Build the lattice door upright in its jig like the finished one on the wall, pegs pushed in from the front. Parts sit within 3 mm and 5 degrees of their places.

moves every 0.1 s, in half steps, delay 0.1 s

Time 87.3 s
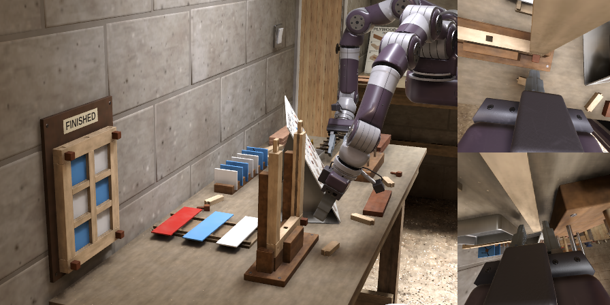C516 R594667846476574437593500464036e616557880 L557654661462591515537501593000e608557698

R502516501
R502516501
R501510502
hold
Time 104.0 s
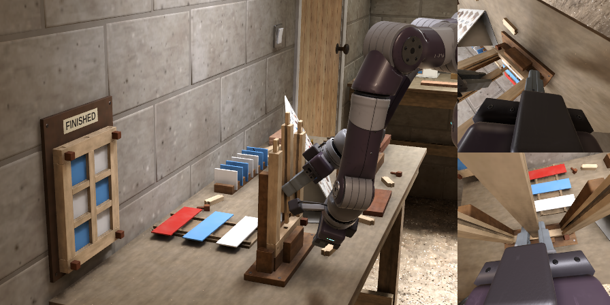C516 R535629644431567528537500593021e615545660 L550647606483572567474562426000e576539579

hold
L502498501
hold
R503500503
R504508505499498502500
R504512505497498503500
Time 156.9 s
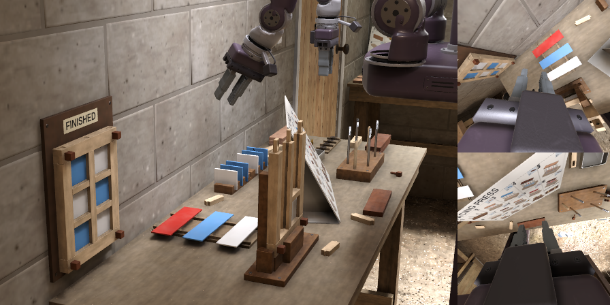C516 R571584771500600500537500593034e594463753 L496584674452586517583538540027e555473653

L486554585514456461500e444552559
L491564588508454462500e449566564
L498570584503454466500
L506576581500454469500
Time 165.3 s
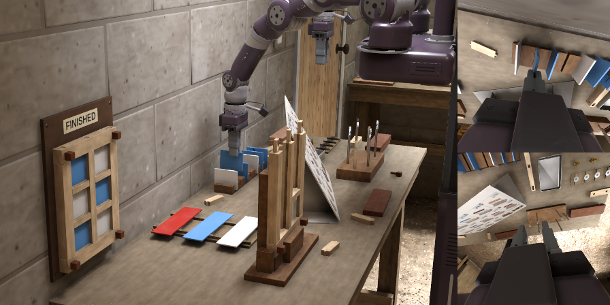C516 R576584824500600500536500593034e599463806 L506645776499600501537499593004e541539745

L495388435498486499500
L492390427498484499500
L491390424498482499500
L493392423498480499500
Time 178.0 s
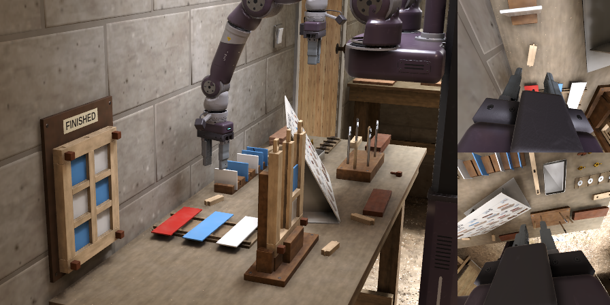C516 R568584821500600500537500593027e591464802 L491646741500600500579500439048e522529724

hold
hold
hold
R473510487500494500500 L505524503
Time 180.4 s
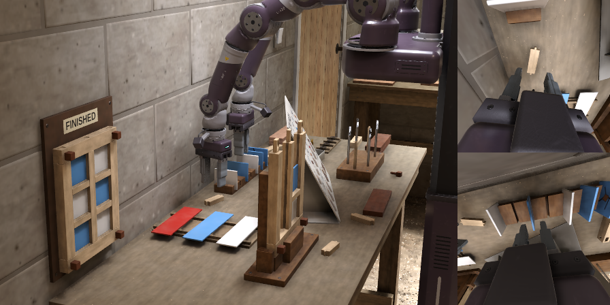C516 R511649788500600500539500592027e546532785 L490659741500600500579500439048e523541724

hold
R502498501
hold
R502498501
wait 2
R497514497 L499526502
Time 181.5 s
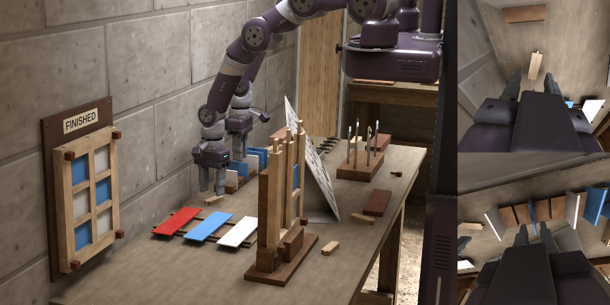C516 R510654787500600500539500592027e547537784 L490667741500600500580500439048e524552724

R504522499 L504528499
R504514501 L504516499
hold
hold
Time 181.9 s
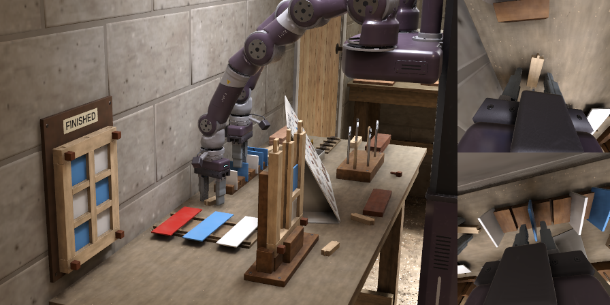C516 R510659787500600500539500592027e547543784 L490673741500600500580500439048e526559723

R502498499500500500473 L502498499500500500469
hold
hold
hold
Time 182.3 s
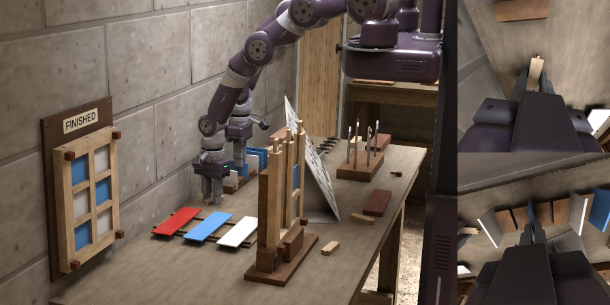C516 R510659787500600500539500592004e547543784 L490673741500600500580500439021e526559723

hold
L502498499500500500495
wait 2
R502478499 L504468499
R502458499 L505436496
R502442499 L514406484500498500500
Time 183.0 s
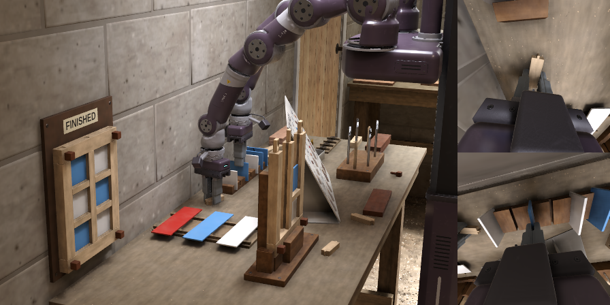C516 R510657787500600500539500592004e547541784 L490671741500600500580500439021e525556723

R504430501 L528388467500496500500
R514406506500502500500 L536378457499494498500
R524386512500504500500 L541378453497492497500
R533376516499506498500 L544380450498492499500
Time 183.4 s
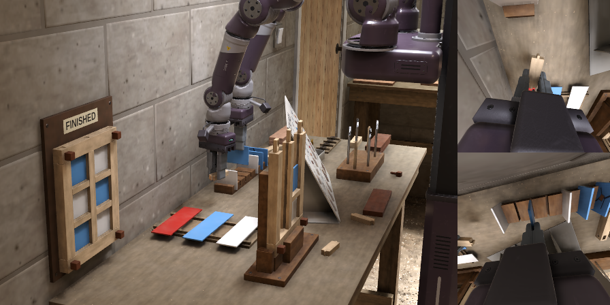C516 R511642788499600500539500592004e547525785 L494649735499600501581502442021e522529722

R538376518499506496500 L546382448499492498500
R541376520499508498500 L545384446499490498500
R541376522499508498500 L547388444499488496500
R549382528499510498500 L550394441497488497500
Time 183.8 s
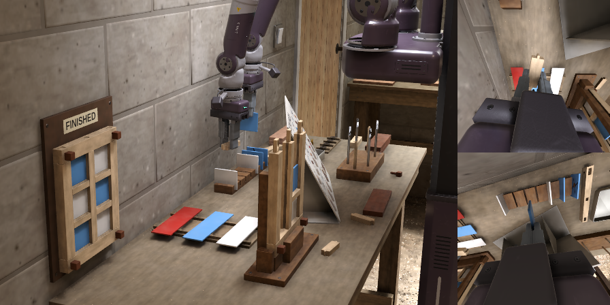C516 R518616791499600500543501590004e553499787 L502625725498600501585502447021e526502715

R559386534499510498500 L553394436498486499500
R574404544501502498500 L556402431499486498500
R587424553501492498500 L560410425499490498500
R599446560499486498500 L564418418498498499500
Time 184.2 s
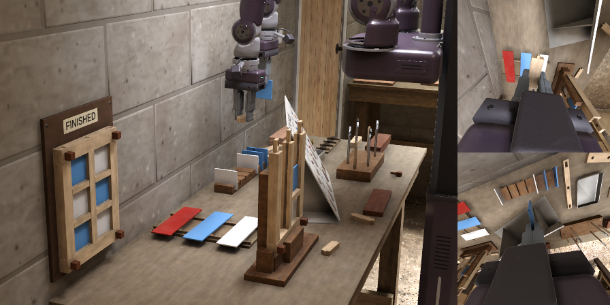C516 R530593798499600500547501588004e568477790 L513603711499600501590501456021e537480704

R605466564499482498500 L569430412498508499500
R606480568501484498500 L572444408498512499500
R604488567501488498500 L574454401498510499500
R593492557501496498500e533490520 L577466396e555464445
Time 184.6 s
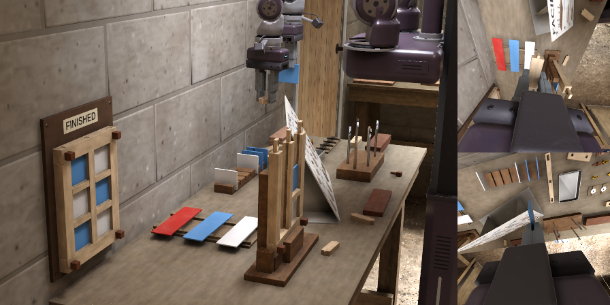C516 R552585812499600499537501593004e583467797 L527588693498600501588502453021e553466691

R577492547501504498500 L578476391497500497500
R545496527 L576488392497492497500
L572502393498484499500
L561524396498478499500
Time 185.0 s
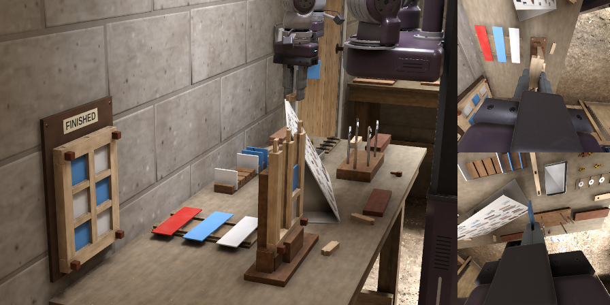C516 R567584821499600499537501593004e591464803 L542583670499600501588502453021e564460679

R500498500 L544548405497478497500
R500498500 L511558435497490497500
L478554467498502499500
L461538494
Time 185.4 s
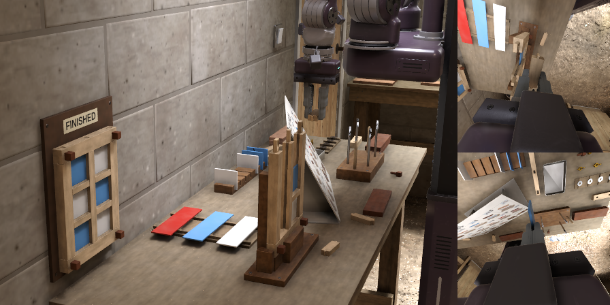C516 R568583821500600500537500593004e591464803 L550591652500600500594500465021e562466664

L461520511
L476506511
L493500506
hold
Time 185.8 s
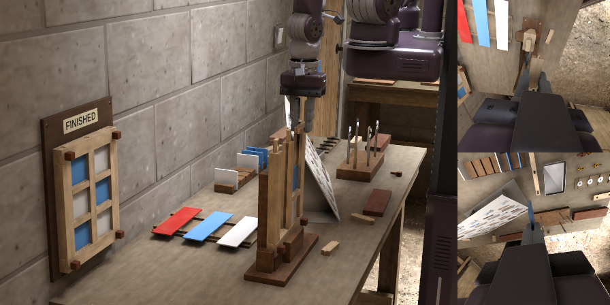C516 R567584821500600500537500593004e591464803 L543597652500600500593500463021e555472662

hold
hold
hold
L492504500498500501500
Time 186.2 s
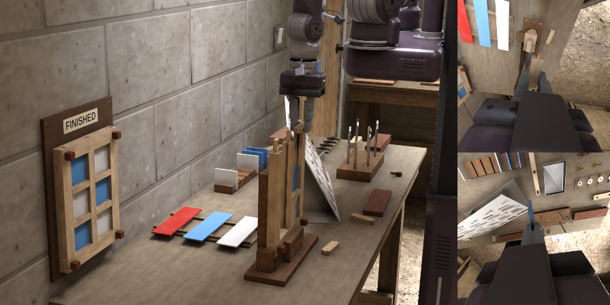C516 R568584821500600500537500593004e591464803 L543597652500600500593500463021e555472662

L484508502
L483508505498500501500
L483506507
L489510505
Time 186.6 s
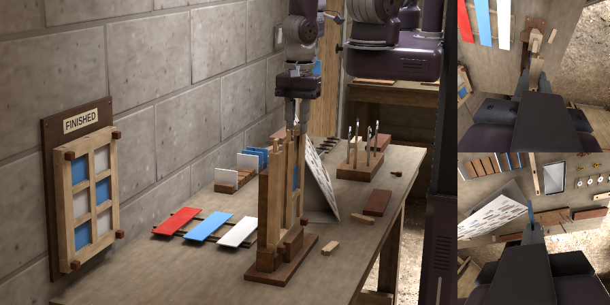C516 R567584821500600500537500593004e591464803 L540598652500600498593500463021e553473663

L497514503
L502518501
L502516499
L502510499
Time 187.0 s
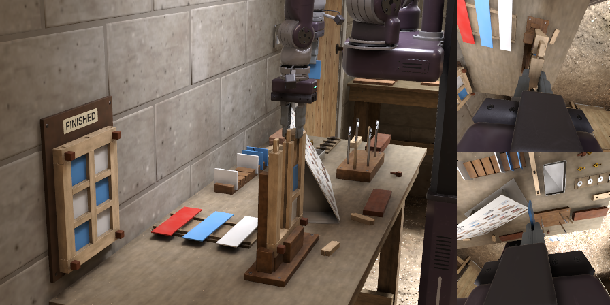C516 R567584821500600500537500593004e591464803 L538601653500600498593500463021e550476663

hold
hold
hold
L502540499
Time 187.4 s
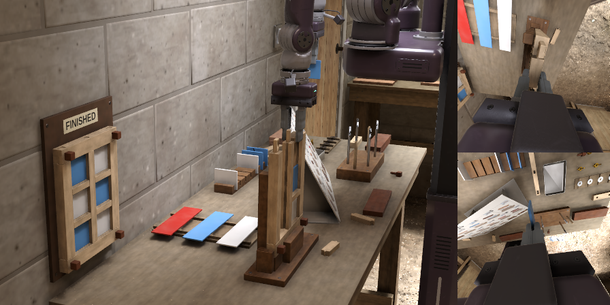C516 R567584821500600500537500593004e591464803 L538603653499600498593500463021e550477662

L502578499
L502570499
L502540499
L502526499
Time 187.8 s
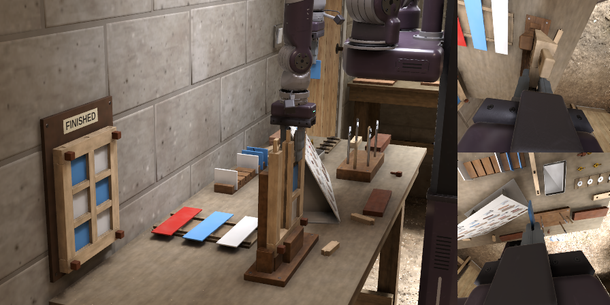C516 R567584821500600500537500593004e591464803 L538615653500600499593500463021e548489661

L502522501
L502512501
L502504501
hold
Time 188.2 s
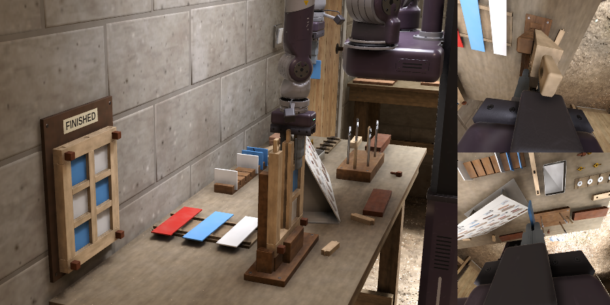C516 R567584821500600500537500593004e591464803 L538619653499600498593500463021e548493661

hold
L502498499500500500513
hold
hold
hold
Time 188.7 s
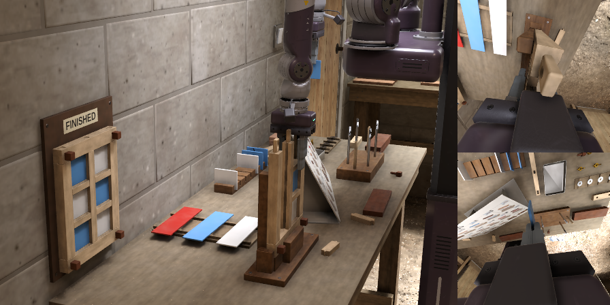C516 R567584821500600500537500593004e591464803 L538619653499600498593500463034e548494661

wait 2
R494496471500486500500 L502466501
R483492438500472500500 L502432501
R476490413500460500500 L500410500
R475490401498454501500 L500400500500500500466
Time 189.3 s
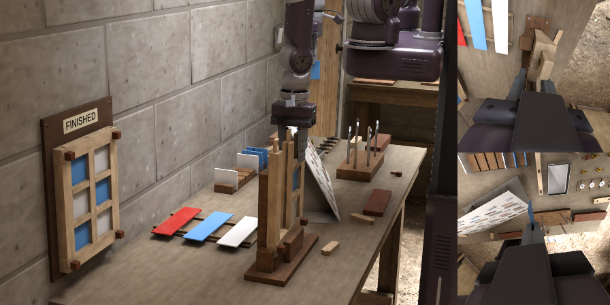C516 R565583815500600501528499596004e590463799 L538612653499600498593500463034e549487661

R471488396498450501500 L502392499
R471488396496448501500 L502390501
R474490399496448501500 L503400503
R474490399496448501500 L503418503
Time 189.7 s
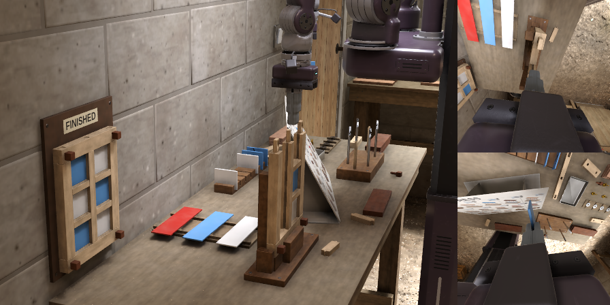C516 R559581794501600501492499600004e588461786 L538590653499600497593500463000e556466667

R471488396498448501500 L502450501
R468488393498450501500
R468490393496454501500 L500498500
R468490393496454499500
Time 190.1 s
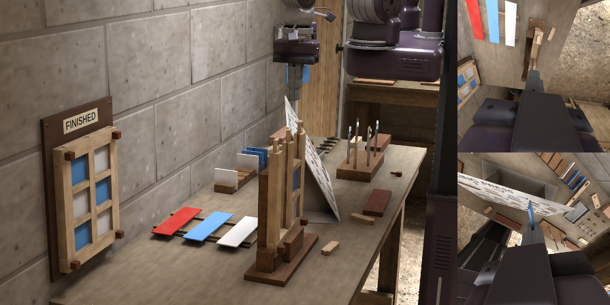C516 R553579772500600501456499590004e586461774 L539579653499600498593500463000e563459672

R468488391498456499500
R470488390498458501500
R470488390496462501500
R469488388496462501500
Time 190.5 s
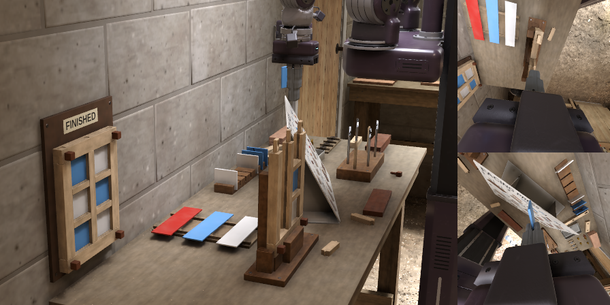C516 R545577749501600501430499572004e583464763 L538579653499600498593500463000e563459672

R467490389498466501500
R467490387498468501500
R466488385498472501500
R470488390498476501500
